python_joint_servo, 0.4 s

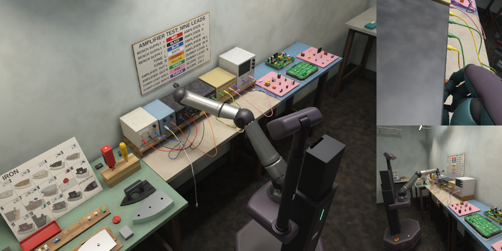R joints -4 46 25 41 -53 101 125, 686 28 905, 29 1 -96, -24 -97 -8, 0, tips 10 36 104, 18 58 108, 7 45 63, -11 43 56, -22 41 51. Torso joints 416. Base. Camera -492 981 2113, 60 -47 -65, -65 -75 -6
arm.servo_j([-0.074, 0.803, 0.431, 0.709, -0.925, 1.769, 2.180])
arm.gripper.move(0.000)
arm.move_thumb(0.010, 0.036, 0.104)
arm.move_index(0.018, 0.058, 0.108)
arm.move_middle(0.007, 0.045, 0.063)
arm.move_ring(-0.011, 0.043, 0.056)
arm.move_little(-0.022, 0.041, 0.051)
torso.move(0.416)
base.move(0.000, 0.000, 0.000)

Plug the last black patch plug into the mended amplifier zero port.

arm.servo_j([-0.077, 0.807, 0.430, 0.704, -0.926, 1.771, 2.177])
arm.gripper.move(0.014)
arm.move_thumb(0.019, 0.025, 0.107)
arm.move_index(0.017, 0.064, 0.108)
arm.move_middle(0.006, 0.044, 0.072)
arm.move_ring(-0.010, 0.041, 0.062)
arm.move_little(-0.022, 0.039, 0.056)
